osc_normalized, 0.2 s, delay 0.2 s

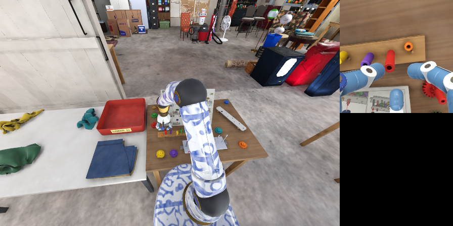R 509 127 96, 0 1 -100, 61 79 1, 32, tips 0 -24 146, 20 12 146, -20 12 146. Base. Camera 19 142 779, 68 -8 -73, -11 -99 0

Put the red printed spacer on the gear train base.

[-0.009, -0.032, -0.084, 0.000, 0.000, 0.000, 0.55, 0.000, 0.000, 0.000, 0.000, 0.000, 0.000, 0.000, 0.000, 0.000, 0.000, 0.000, 0.000]
